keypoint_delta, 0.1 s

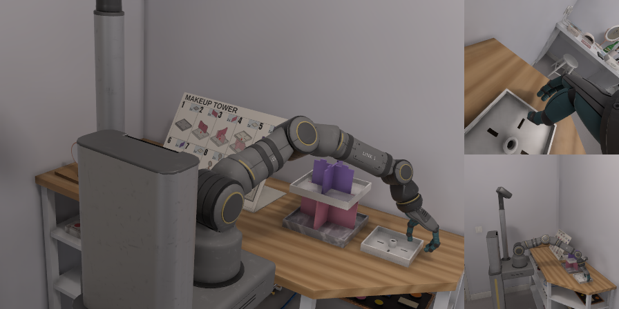R 540 689 1244, 0 97 25, 82 14 -56, 35, tips 13 16 104, 17 62 105, 3 63 105. Base. Camera 736, 2 36 93, 100 -6 0

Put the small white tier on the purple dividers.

R500512500507502495492499505t500505500i500495500m500495500 B500500500
